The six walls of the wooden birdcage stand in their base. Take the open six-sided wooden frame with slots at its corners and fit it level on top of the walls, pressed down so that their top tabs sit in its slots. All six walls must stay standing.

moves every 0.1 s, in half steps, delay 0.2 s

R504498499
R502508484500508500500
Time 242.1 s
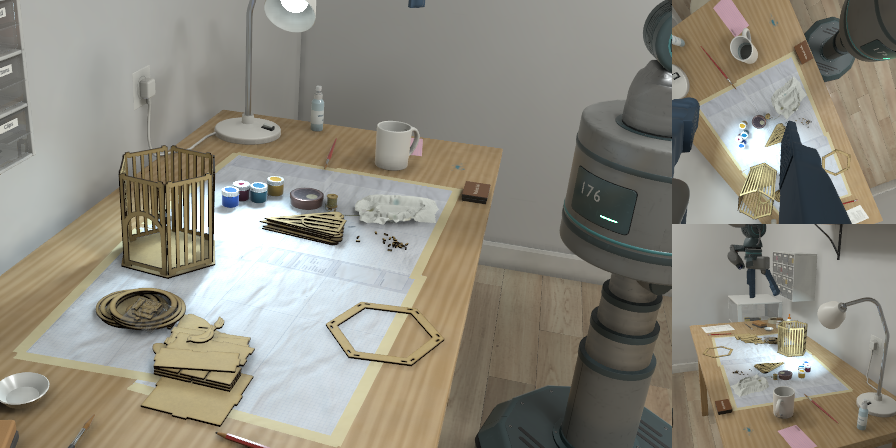C525 R541571637501600500550500413090e631476624

R501522462500520500494
R501538439500530500500
R500548425500538500497
R499552419500542502500
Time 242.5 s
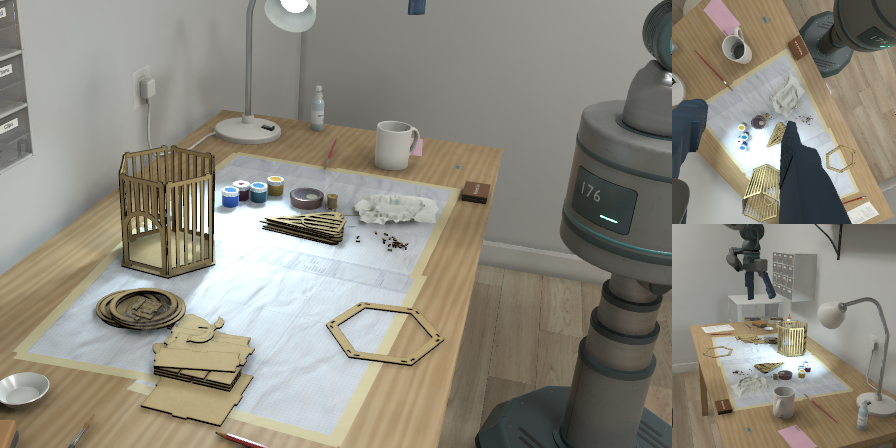C525 R541576629501600500538500407084e629477623

R500554417500544502496
R500556415498546502500
R498556415498546502497
R500554415498546502500
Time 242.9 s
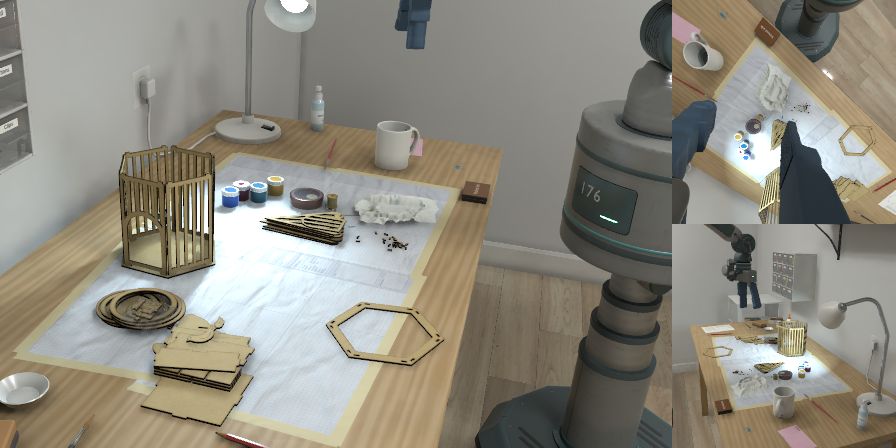C525 R540589611501600501505501400077e624479617

R500554415498546502496
R500554415498546500500
R500556415498544500496
R498556415498544502500
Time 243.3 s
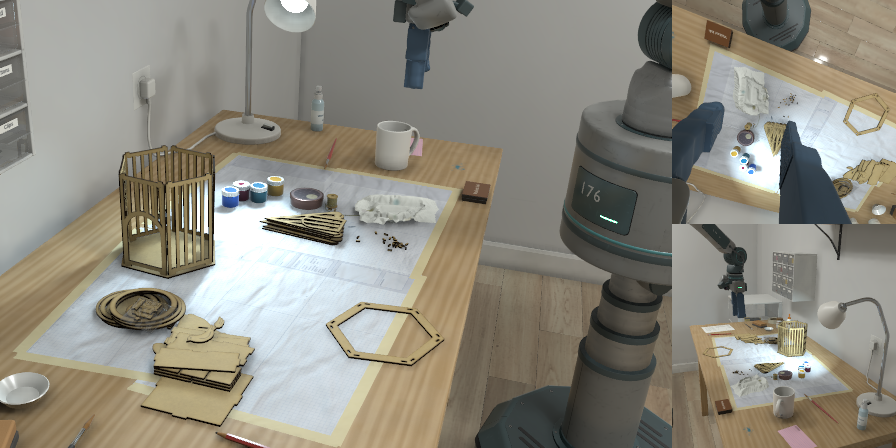C525 R540602593501600501470501405070e616483610

R498554415498546502497
R500554415498546502500
R500556415500546502496
R498554415500546502500
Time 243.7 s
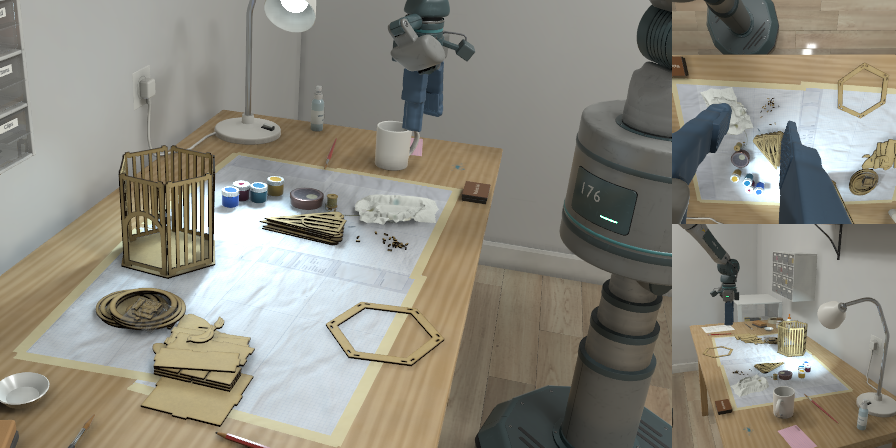C525 R539615574501600501440501420063e609489600

R498554415498544500497
R498556417498544502500
R498556417498546502496
R498554415498546502500
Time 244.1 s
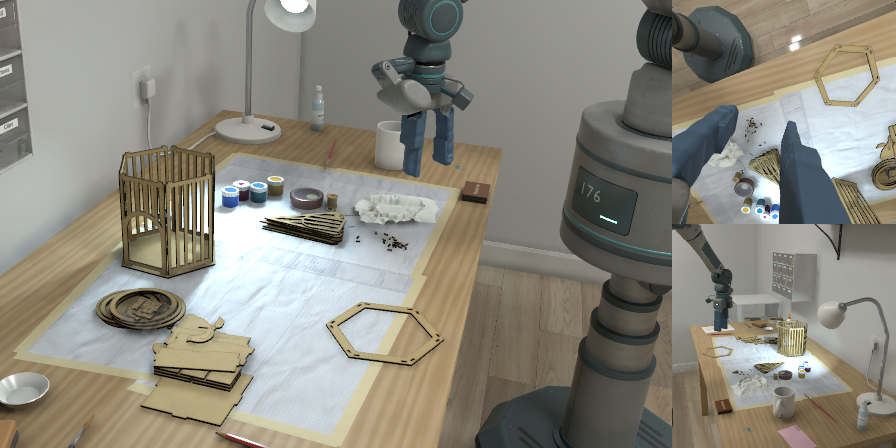C525 R539628556501600501416501445056e602498588

R498554415498546502497
R498556417498544502500
R498556417498544502496
R498554417498546500500
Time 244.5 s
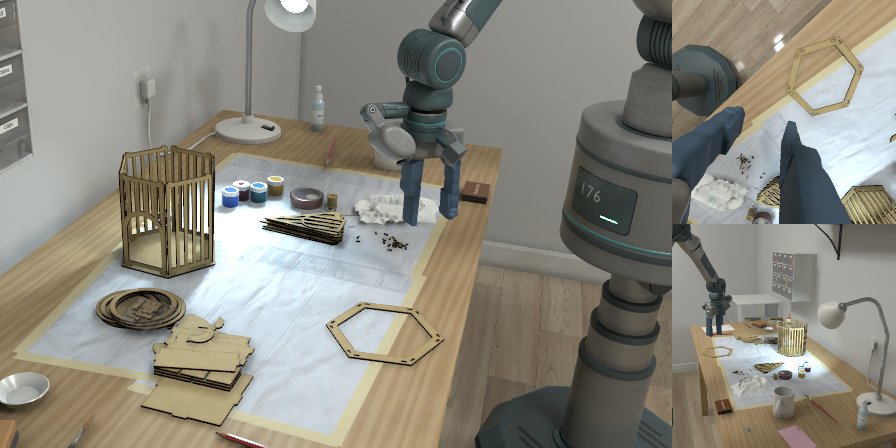C525 R538640537500600501403500477049e597510575

R498554417498546500497
R497554419498544502500
R499552423498542502500
R497544433498536502500
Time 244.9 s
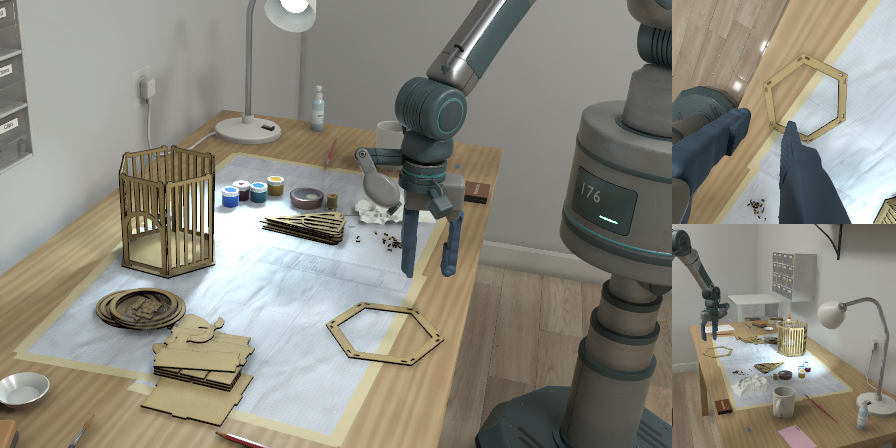C525 R538653518500600501401500511042e593525563

R498536445498530502500
R499522464498520502500
R500506486498510500497
R500496500498502500500
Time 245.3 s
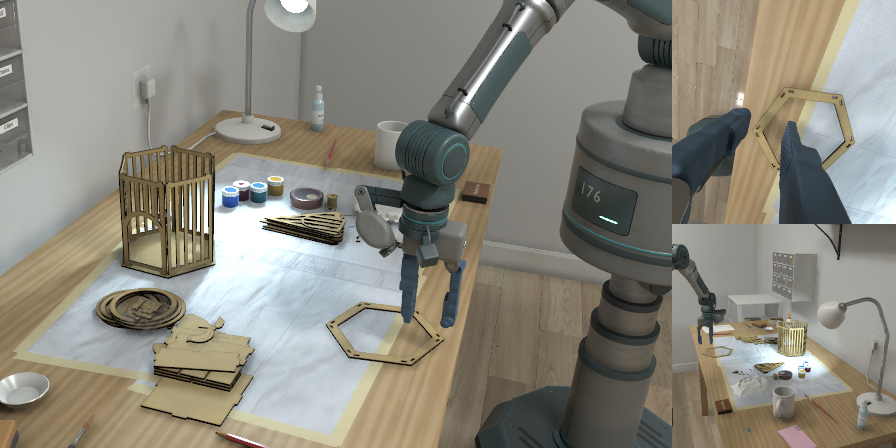C525 R537662506500600501406500533042e593537556

hold
hold
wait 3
R501496504
R501494504
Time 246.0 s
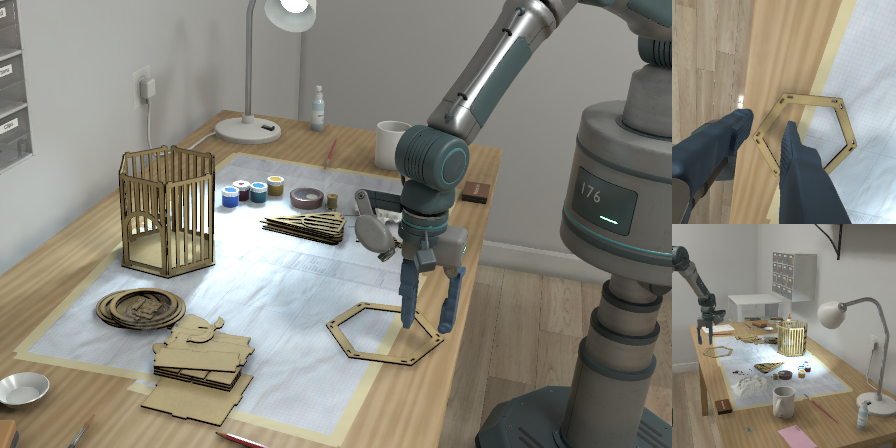C525 R537662506500600500406500534039e593537556

hold
hold
R502500502
R505510507
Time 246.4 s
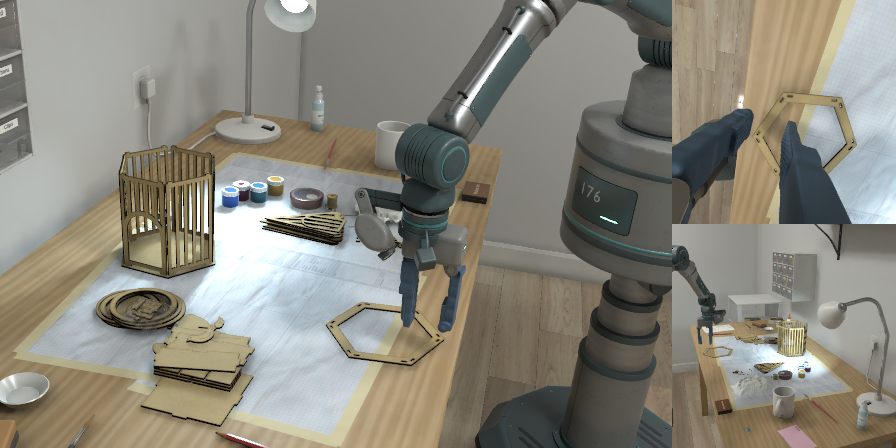C525 R537661506500600500406500534039e593536556

R509520509
R511526510
R509524507
R505520507
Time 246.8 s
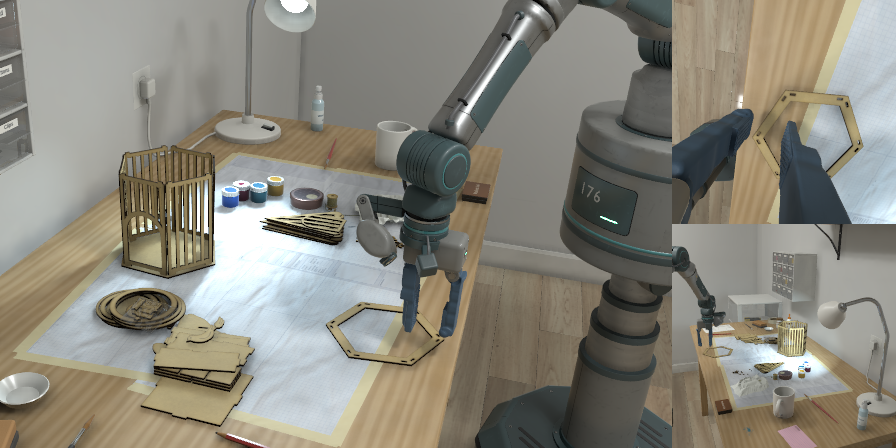C525 R538666507500600500406500534039e592538556

R501516504
R502508502
hold
hold
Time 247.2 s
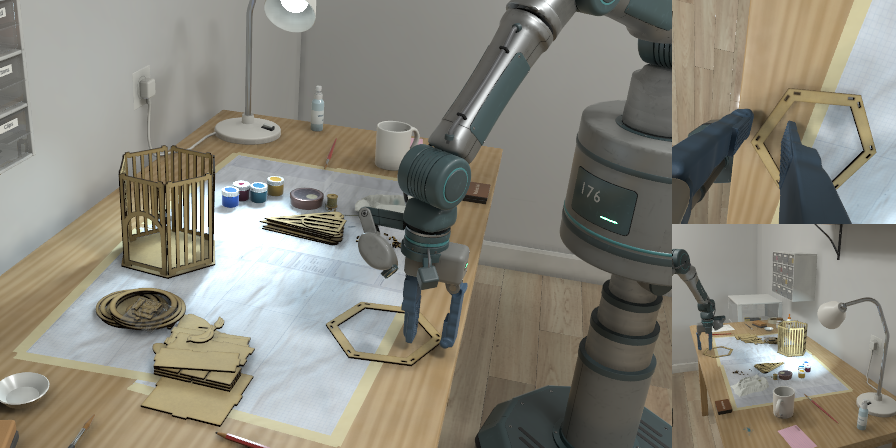C525 R539670508500600500406500534039e592540555

hold
R500498502
R500500502
R502502502
R502504502
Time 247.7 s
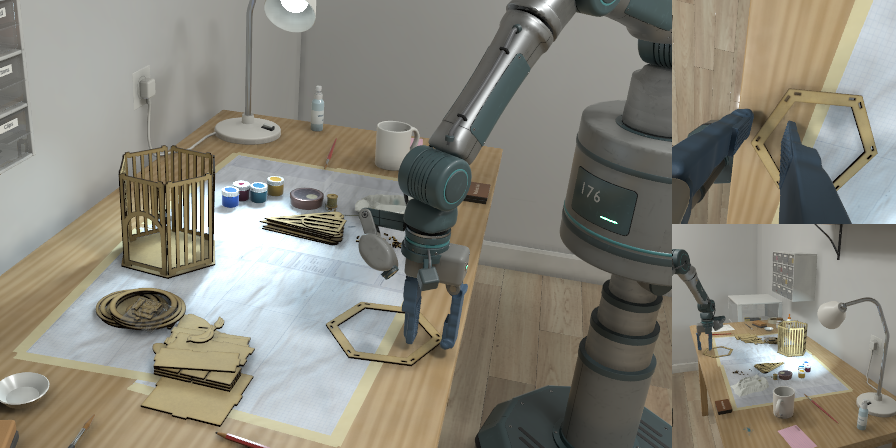C525 R539670508500600500406500534039e592540555

hold
R500502502
R500502502
R502502502
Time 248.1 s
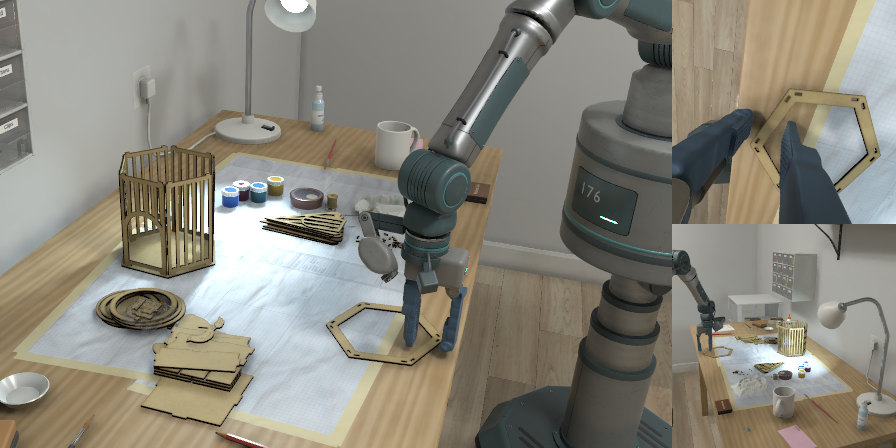C525 R539671508500600500406500534039e592541555

R502500502
R502500502
R500500502
R500500502
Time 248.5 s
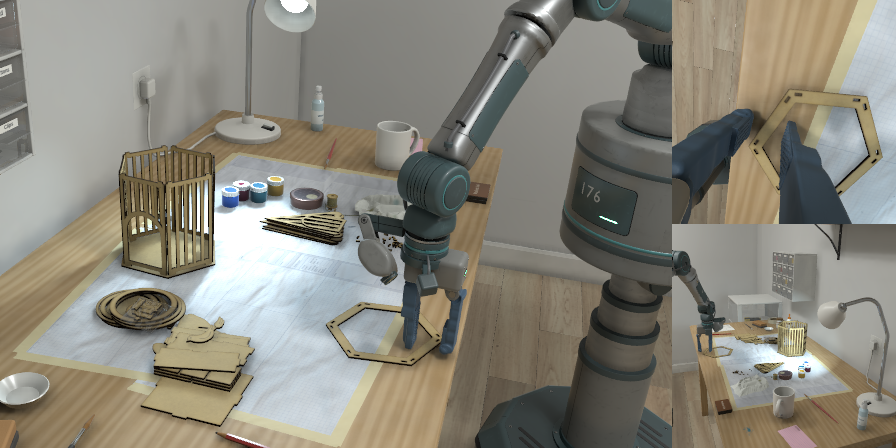C525 R539672508500600500406500534039e591542555

R502502502
hold
R502498502
hold
hold
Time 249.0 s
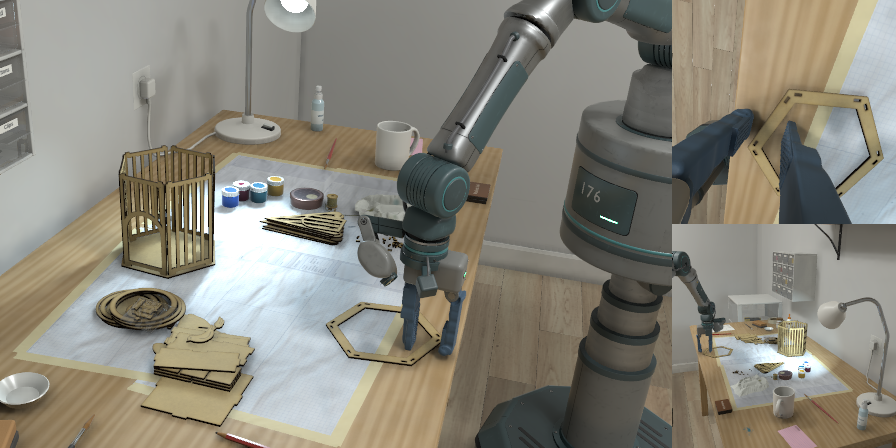C525 R539673508500600500406500534039e591542555

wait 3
R502496502
hold
R506496499
R513496496
R521496497500498502500
R526496502500496502500
R532498504500494500500
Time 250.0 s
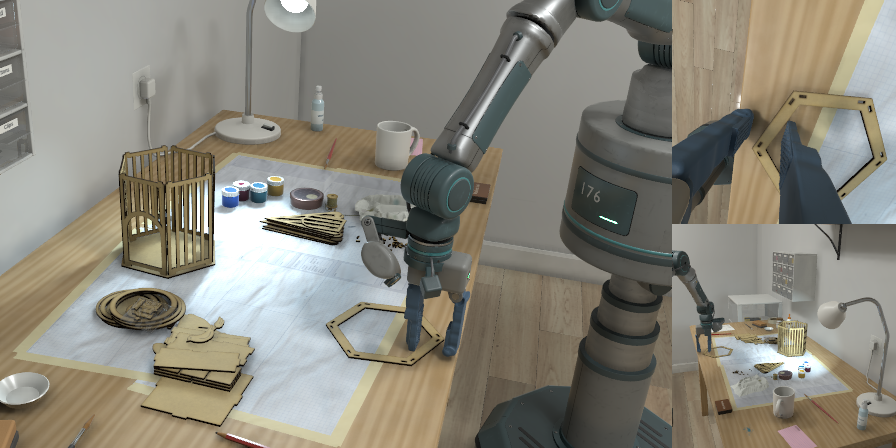C525 R542672507500600500406500534039e593541554

R537498507500494500500
R542498506500492500500
R544498506500492500500
R543498508500492500500
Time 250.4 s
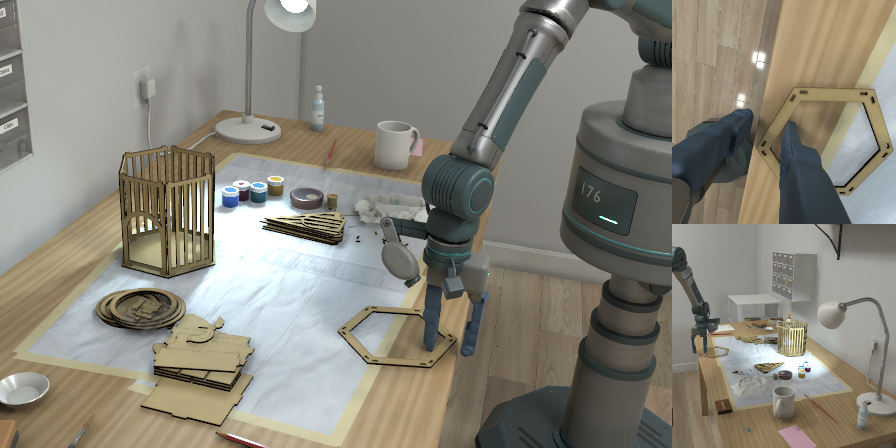C525 R549672508499600500404499529039e596536553

R543498508500492500500
R542498506500494498500
R538498505500494498500
R530498504
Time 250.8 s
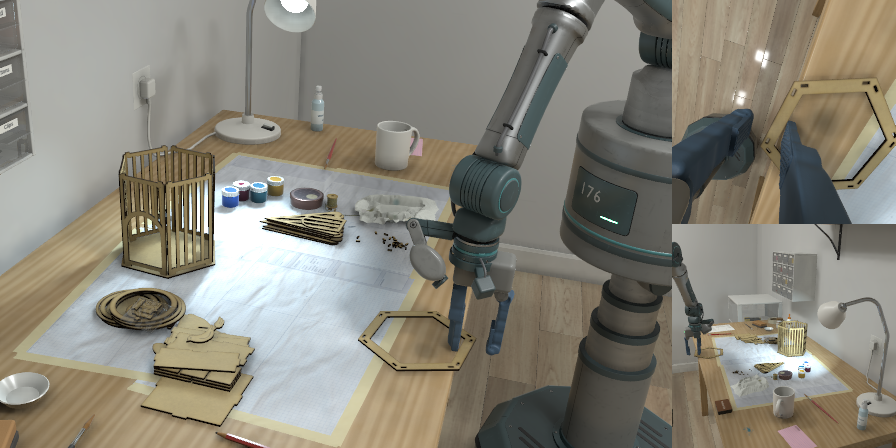C525 R558672509499600500403499523039e600532552

R522498503500496500500
R512498504
R501496504
hold
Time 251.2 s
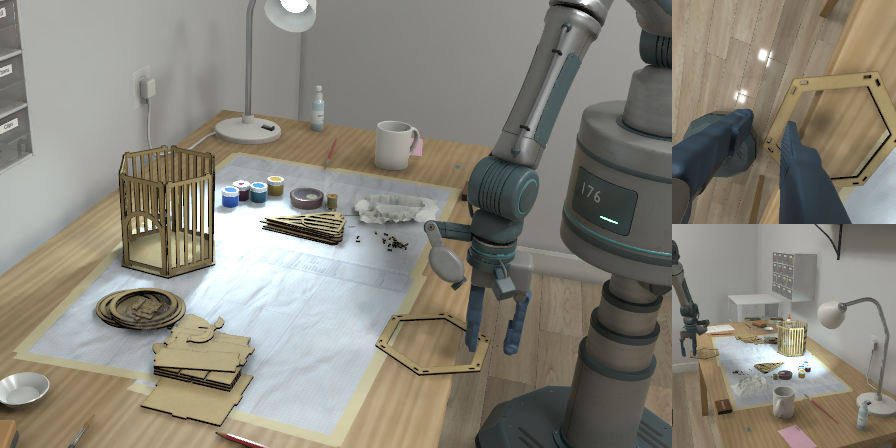C525 R563673509499600500402499520039e602530551

hold
hold
R500490502
R497484504498500500500
R497486504494498501500
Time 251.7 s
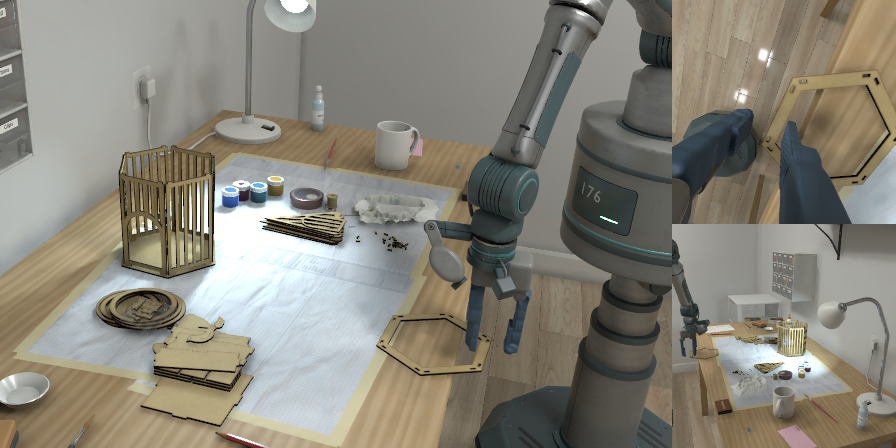C525 R563672509499600500402499521039e601530551

R499492504490496501500
R501494504486496500500
R501494504482496501500
R503494505477494503500
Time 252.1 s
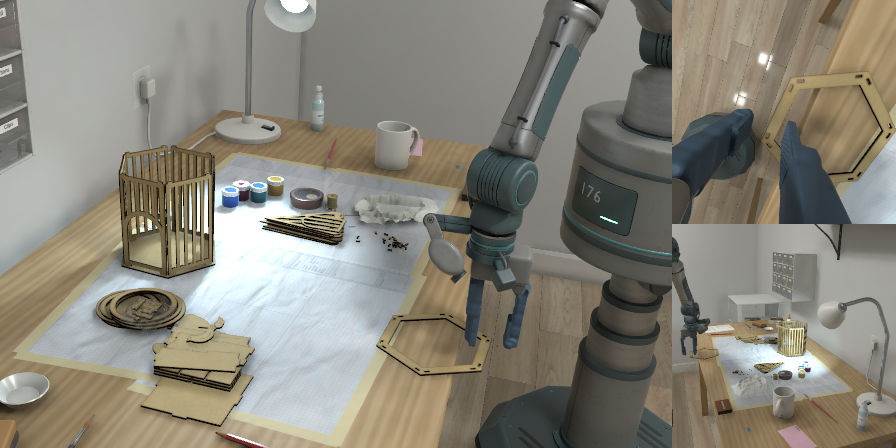C525 R562670510499600495402500519039e601527554

R503492505475492503497
R501492504477492503497
R501492504477494505500
R503494505477494505500
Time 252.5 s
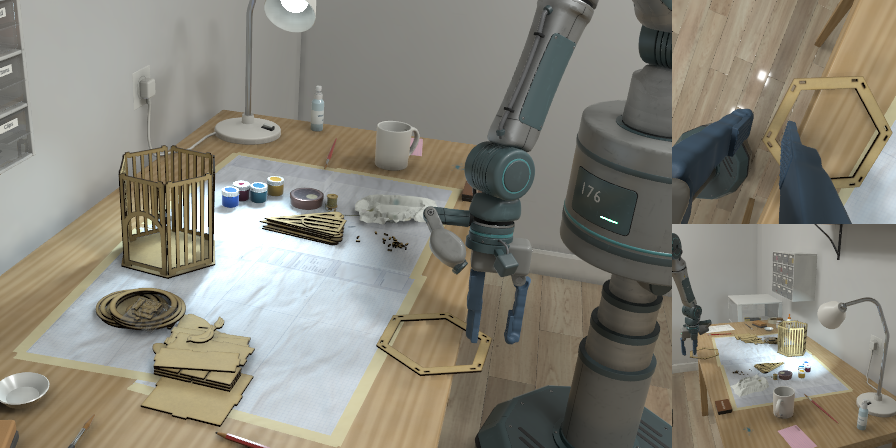C525 R563669510498598479401501514039e599523558

R501494506479494503500
R501494504479496503500
R501494504477500505500
R501494504477506507500
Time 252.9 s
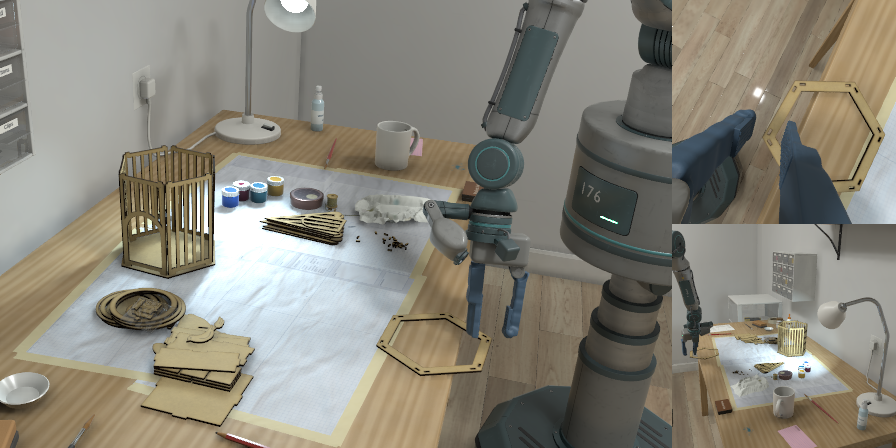C525 R563669511497593464401501510036e596522562

R501494506477510507500
R499496508475512507497
R499496508475510505500
R499496506477510505500
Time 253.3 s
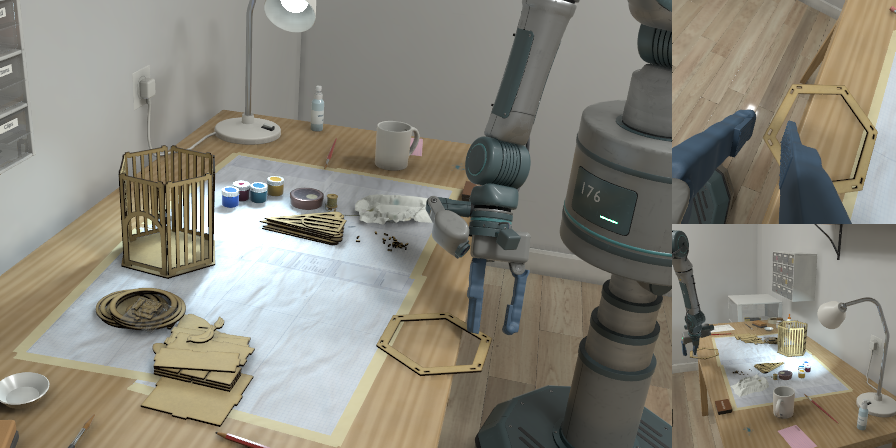C525 R564668512491586449401499515036e594522565

R499494506479510505500
R501494506481508503500
R501496504484506502500
R501498504488504502500
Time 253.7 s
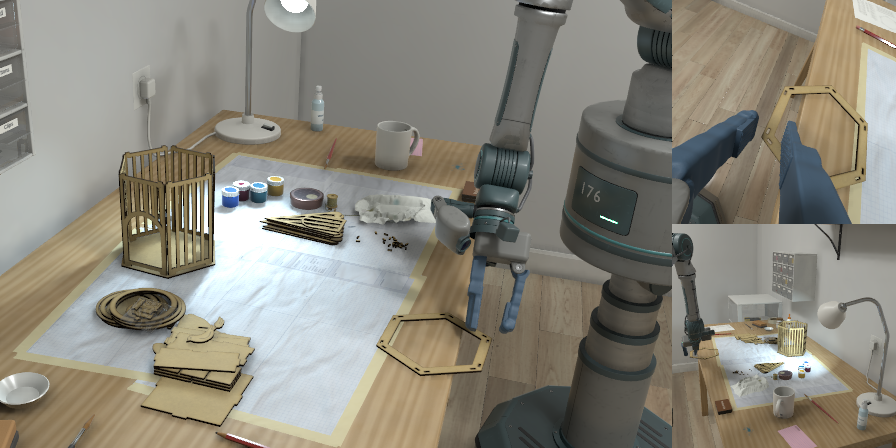C525 R563667513484576437403498523033e590525567

R502498502494502501500
hold
hold
hold
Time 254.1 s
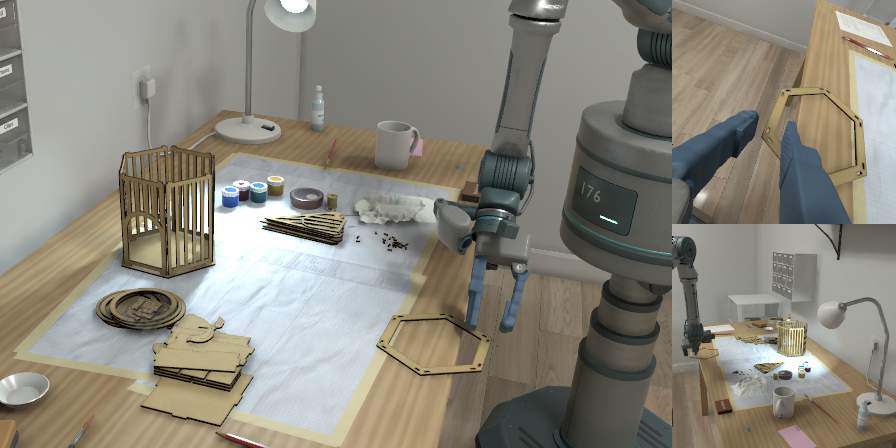C525 R563667514481571432403499526033e589527567

hold
R503502482500510500500
R503506464498518500500
R501512466500514500500
R497514479
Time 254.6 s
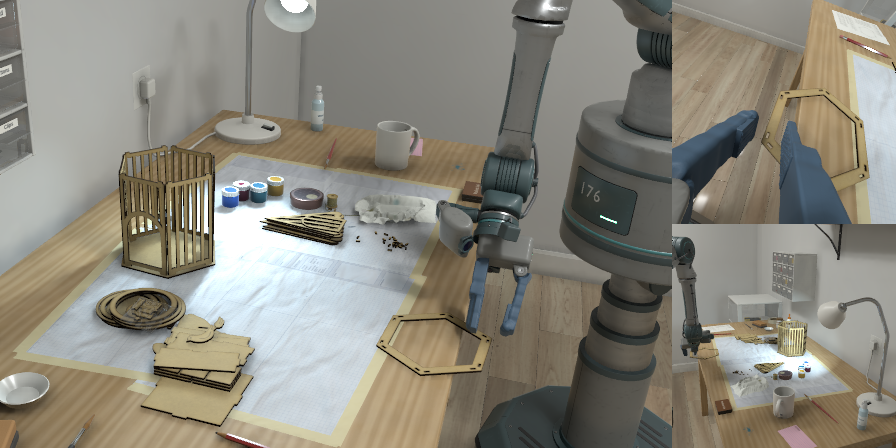C525 R563668510477571433405500532033e591529563

R496512487
R496512487
R498512488
R498510488
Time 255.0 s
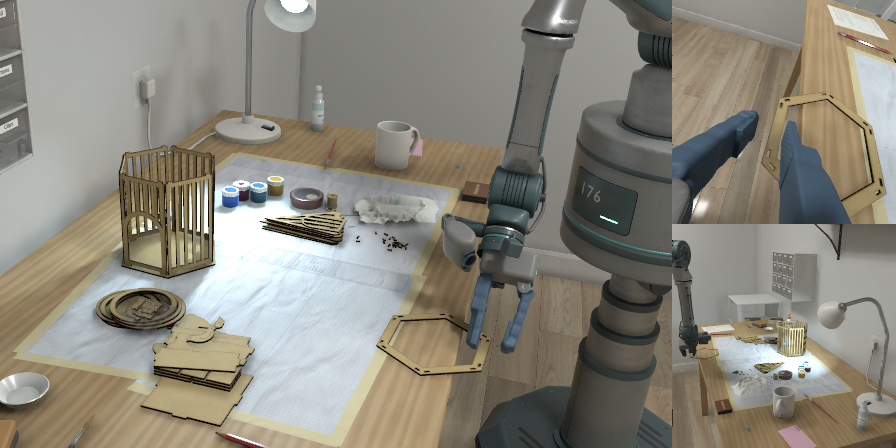C525 R562672505476571434406500534033e592532560

R499506492498500500500
R501504496498500500495
R500502498
hold
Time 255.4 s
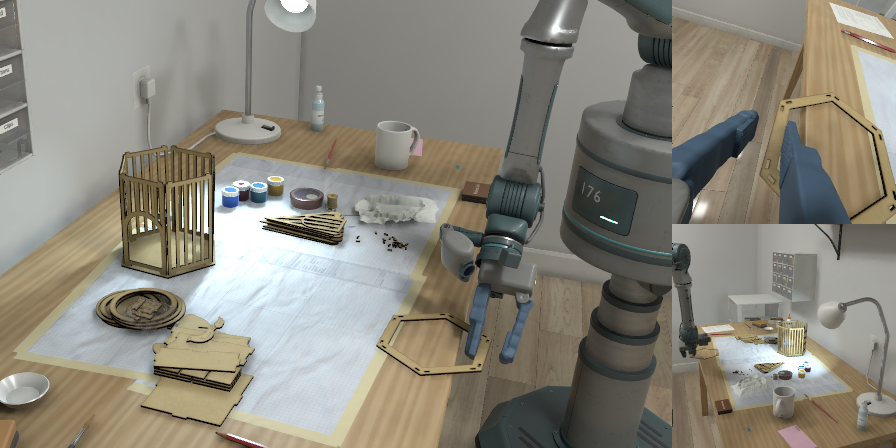C525 R562674503476571433406500534033e592535558

R502498500
R502496500500500500494
hold
hold
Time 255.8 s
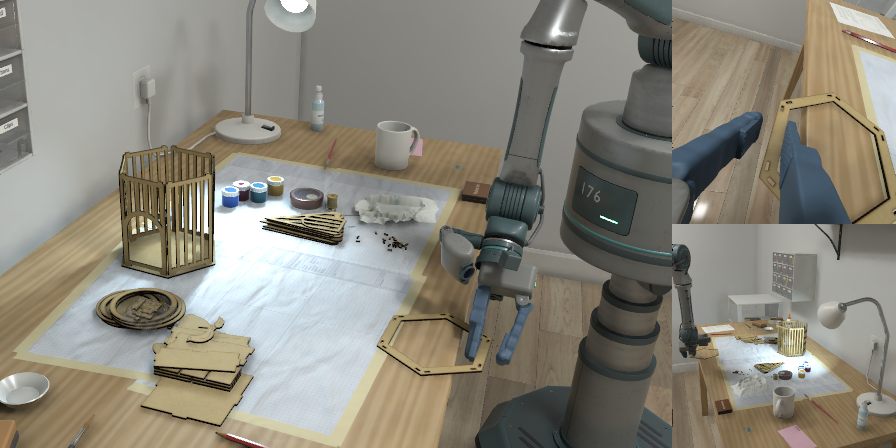C525 R562675503476571433406500534022e592535558

R500498502500500500494
hold
hold
R502496502500500500493
